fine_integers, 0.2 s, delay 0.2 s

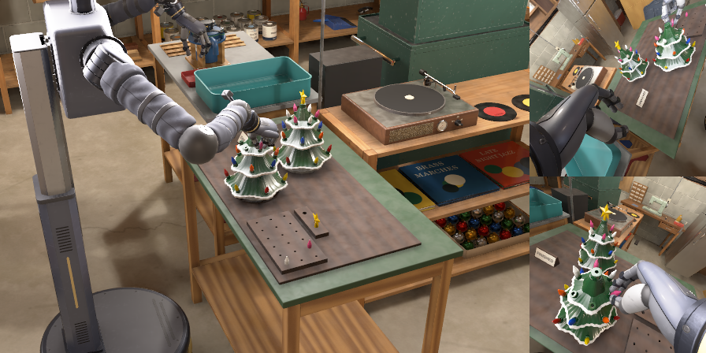R 509 -152 1012, 1 35 -94, 99 15 7, 4, tips 15 37 124, 24 54 125, 6 56 125, -10 42 57, -22 41 52. L 441 319 1152, 0 0 -100, -82 58 -1, 34, tips 15 -22 124, 24 -71 125, 6 -71 125, -10 -40 66, -21 -39 59. Base. Camera -143 -1928 2037, 30 80 -52, 94 -35 -1
50893,-15227,101213,-18671,-22100,-4051,365,1535,3661,12396,2383,5418,12545,638,5635,12529,-1030,4162,5686,-2178,4139,5158,44061,31930,115227,-14431,27867,-63,3391,1472,-2224,12440,2409,-7109,12509,618,-7119,12505,-1009,-4043,6586,-2112,-3927,5928,0,0,0

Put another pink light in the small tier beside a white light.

50951,-14958,100587,-18670,-22099,-4048,0,1628,4388,12202,2285,5087,12435,611,5215,12328,-1001,4142,5691,-2114,4060,5233,44064,31932,115226,-14431,27867,-60,3397,1484,-2219,12442,2413,-7114,12507,614,-7103,12507,-1024,-4070,6518,-2128,-3915,5886,-3,-2,4
